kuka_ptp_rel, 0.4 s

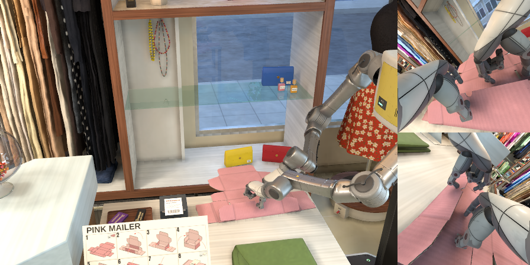R joints 23 28 -64 94 -4 -65 75, 553 -102 18, 0 0 -100, 100 1 0, 38, tips 13 13 133, 14 88 135, 7 47 77, -11 44 68. L joints 42 20 -65 72 61 -22 -17, 652 -59 48, 14 -27 -95, -43 85 -30, 31, tips 14 -18 122, 17 -82 123, 6 -47 80, -11 -44 71. Torso joints 920. Base. Camera 1058 1336 1118, -11 -89 -45, -99 13 -3

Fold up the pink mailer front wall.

R: GRIP(34.5)
R: SET_middle({middle_x 0.0, middle_y 0.0, middle_z -1.0})
R: SET_ring({ring_x 0.0, ring_y 0.5, ring_z -1.3})
L: PTP_REL {A1 0.29, A2 -0.59, A3 -0.29, A4 -0.76, A5 0.26, A6 -0.02, A7 -0.28}
L: GRIP(15.8)
L: SET_thumb({thumb_x 0.0, thumb_y -1.1, thumb_z 0.0})
